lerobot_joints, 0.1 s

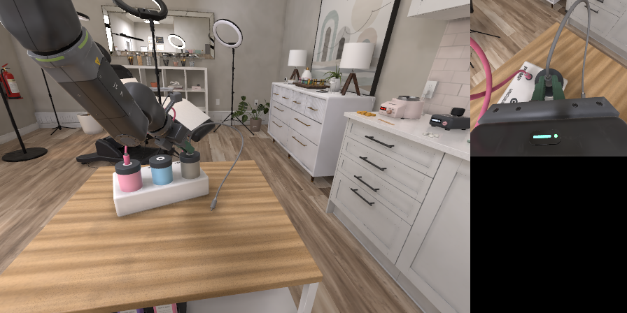R joints 4 50 91 -99 17 117, 736 -96 965, 62 -32 -71, -46 -89 0, 13. Torso joints 496. Base. Camera 115 -272 1215, 92 4 -40, 5 -100 3
{"j1.pos": 3.6, "j2.pos": 49.5, "j3.pos": 90.8, "j4.pos": -98.7, "j5.pos": 16.7, "j6.pos": 116.8, "grip.pos": 12, "t1.pos": 496.0, "forward.pos": 0.0, "left.pos": 0.0, "turn_left.pos": 0.0}

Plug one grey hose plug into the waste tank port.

{"j1.pos": 3.6, "j2.pos": 49.5, "j3.pos": 90.9, "j4.pos": -99.4, "j5.pos": 16.9, "j6.pos": 117.5, "grip.pos": 29, "t1.pos": 496.1, "forward.pos": 0.0, "left.pos": 0.0, "turn_left.pos": 0.0}
